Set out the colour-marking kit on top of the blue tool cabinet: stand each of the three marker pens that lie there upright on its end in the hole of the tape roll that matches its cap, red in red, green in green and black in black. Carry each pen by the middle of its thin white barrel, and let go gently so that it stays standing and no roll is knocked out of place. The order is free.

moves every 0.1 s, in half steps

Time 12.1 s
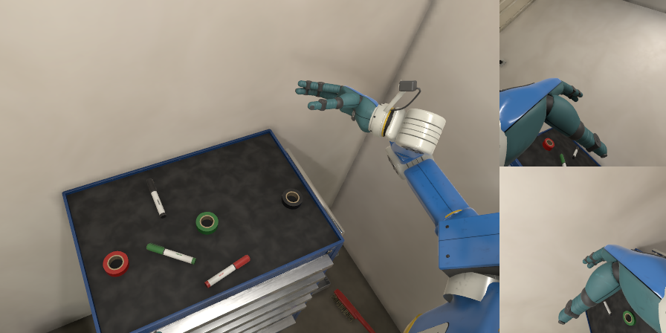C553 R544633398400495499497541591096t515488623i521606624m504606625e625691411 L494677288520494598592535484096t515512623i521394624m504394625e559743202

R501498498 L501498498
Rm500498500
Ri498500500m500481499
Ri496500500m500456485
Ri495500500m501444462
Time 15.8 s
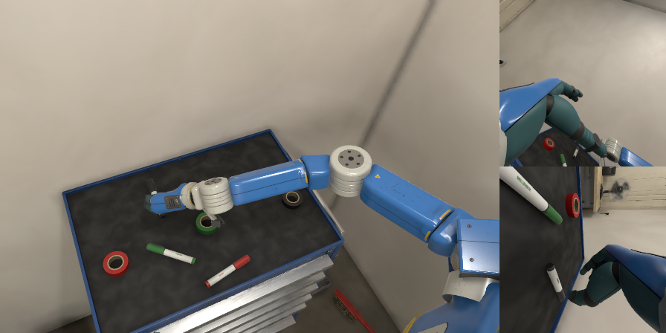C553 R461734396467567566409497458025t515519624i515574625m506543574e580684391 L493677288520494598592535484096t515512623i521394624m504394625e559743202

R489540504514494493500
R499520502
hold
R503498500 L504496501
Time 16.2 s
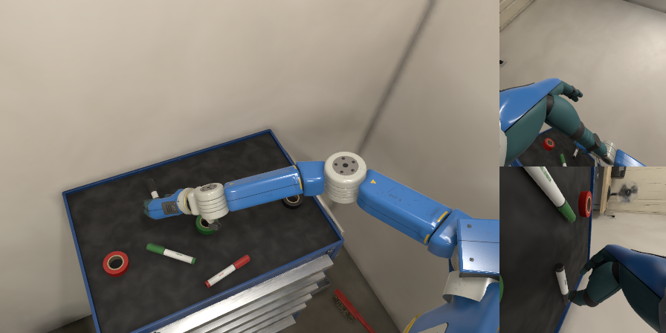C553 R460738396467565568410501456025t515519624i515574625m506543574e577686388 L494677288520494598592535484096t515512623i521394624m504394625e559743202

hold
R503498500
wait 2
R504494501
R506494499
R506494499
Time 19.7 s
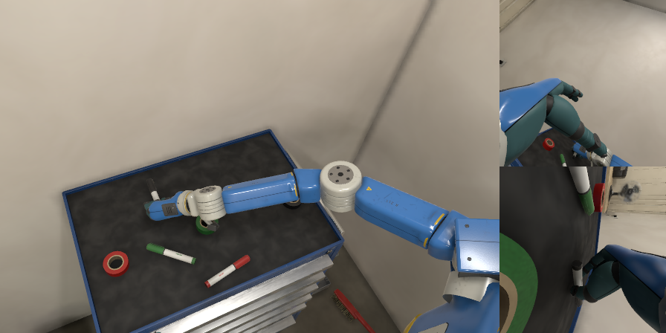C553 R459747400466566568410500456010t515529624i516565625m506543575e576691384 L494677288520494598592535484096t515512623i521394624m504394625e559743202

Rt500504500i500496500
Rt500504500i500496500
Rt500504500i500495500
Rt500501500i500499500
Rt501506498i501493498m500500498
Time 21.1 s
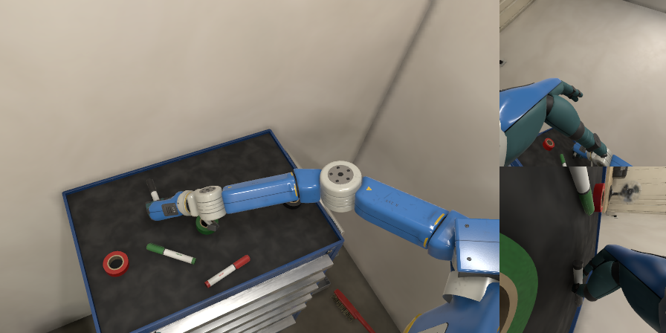C553 R459747400466566568410500456003t515534624i516560625m507544567e576691385 L494677288520494598592535484096t515512623i521394624m504394625e559743202

R517470501499500502500m500500497
R527450505492500509500
R542436506485504521500m500500497
R558426509475508534500
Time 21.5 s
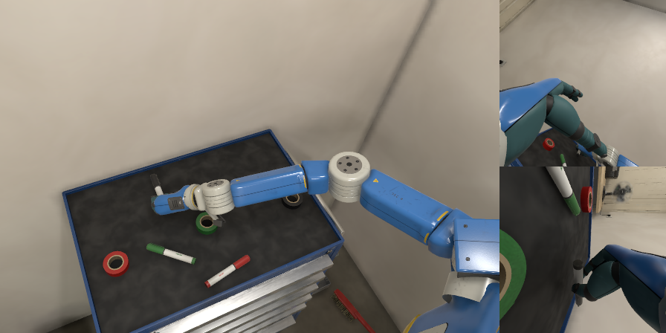C553 R462740401464566566410495456003t515534624i516560625m507544565e583690392 L494677288520494598592535484096t515512623i521394624m504394625e559743202

R569424511464510543500
R579426514456512547500
R588434516452512546500
R594444515447514542500
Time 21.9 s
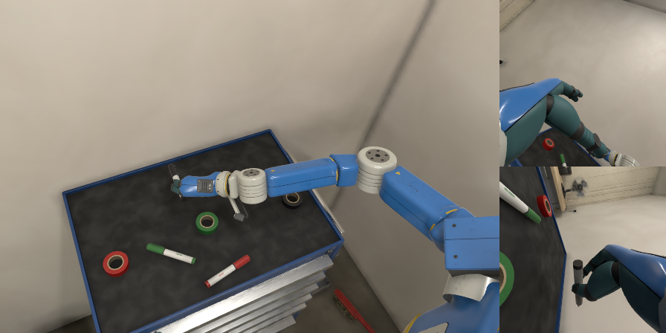C553 R477725402447569549415455471003t515534624i516560625m507544563e605698403 L494677288520494598592535483096t515512623i521394624m504394625e559743202

R598454516445514538500
R601464516443514531500
R604472516441516527500
R604482516438516521500
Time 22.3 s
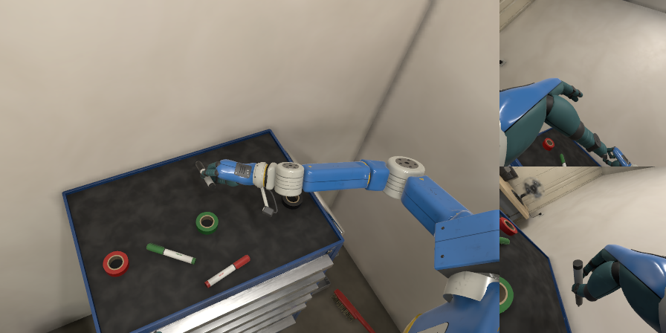C553 R497717405435571528427432502003t515534624i516560625m507544563e628708405 L494677288520494598592535483096t515512623i521394624m504394625e559743202

R604488516438516516500e603522492
R604492516435516509500
R604494516436518502500
R604494516437518497500
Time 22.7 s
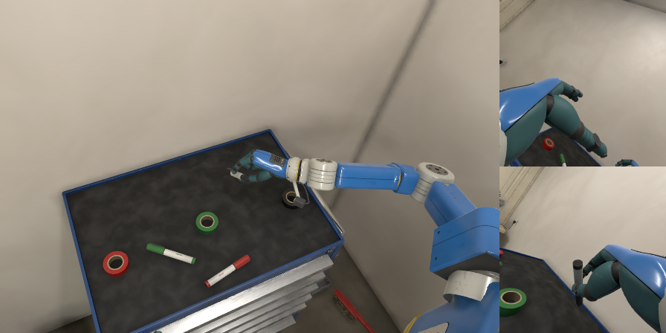C553 R517715407431573504434436540003t515534624i516560625m507544563e649710404 L494677288520494598592535483096t515512623i521394624m504394625e559743202

R604494516438518493500
R604496516438518487500
R601500516440518481500
R599506515444518477500
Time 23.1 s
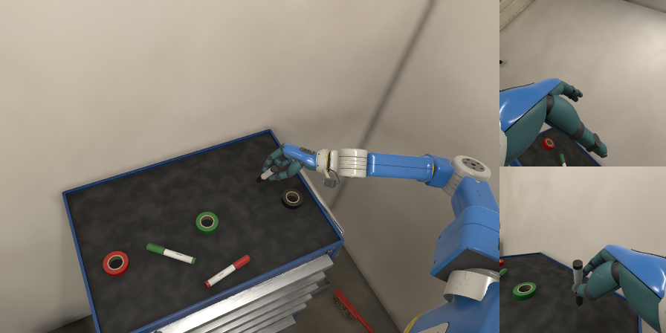C553 R538715410436574481438464569003t515534624i516560625m507544563e667699403 L494677288520494598592535483096t515512623i521394624m504394625e559743202

R593510513449518476500
R580516510458516476500
R565520507468512479500
R543518505483506486500e523476491
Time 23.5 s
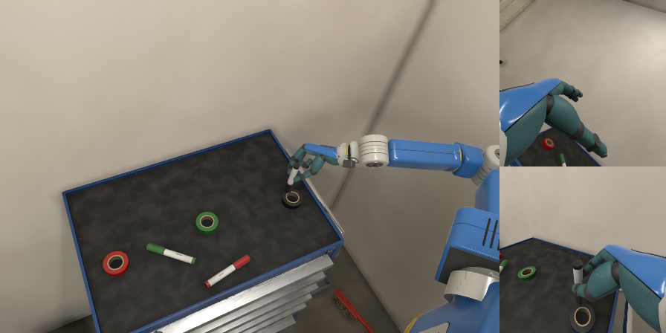C553 R554718411445575465443496582003t515534624i516560625m507544563e679686401 L494677288520494598592535484096t515512623i521394624m504394625e559743202

R526514503e516488493
R512506502
R506500499500500500500
R501496498
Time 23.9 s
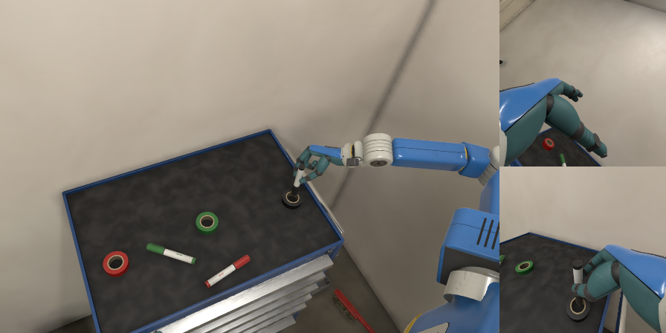C553 R558720412446576463443500582003t515534624i516560625m507544563e681685399 L494677288520494598592535484096t515512623i521394624m504394625e559743202

hold
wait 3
R498496496
hold
hold
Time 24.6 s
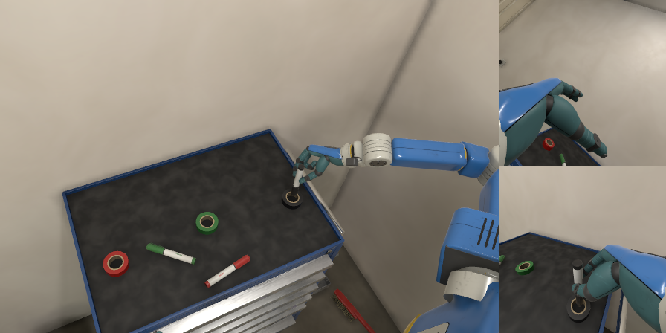C553 R557720412446576463444500583003t515534624i516560625m507544563e681685400 L494677288520494598592535484096t515512623i521394624m504394625e559743202

hold
R502500494
R500502490
R500510490
R499516492
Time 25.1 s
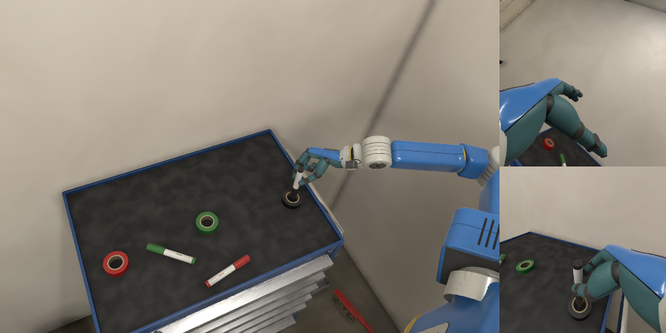C553 R557722411446576463443500583003t515534624i516560625m507544563e681686400 L494677288520494598592535484096t515512623i521394624m504394625e559743202

R501522496
R500520497
R501520498
R501514498
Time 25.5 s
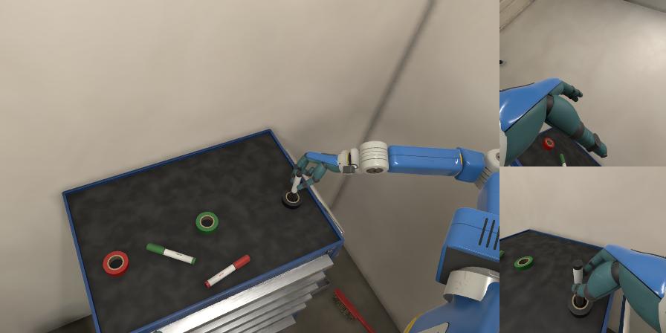C553 R557727410446576463443500582003t515534624i516560625m507544563e680688399 L494677288520494598592535484096t515512623i521394624m504394625e559743202

R503510497
R501504498
R501500498
R501500498
hold
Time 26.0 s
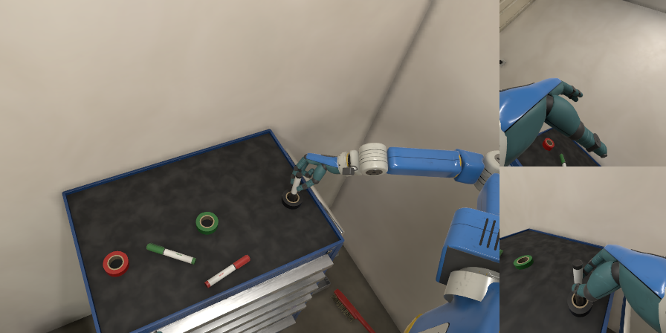C553 R557728411446576463443500582004t515533624i516560625m507544563e680690399 L494677288520494598592535484096t515512623i521394624m504394625e559743202

hold
R501498498t501508498i501493498m500501500
Rt499500500i500499500m501500500
Rt500498500i500502500m500499500
Rt500496500i500504500m500499500
Rt500490500i500511500m499500502
Rt500487500i500513500m499500507
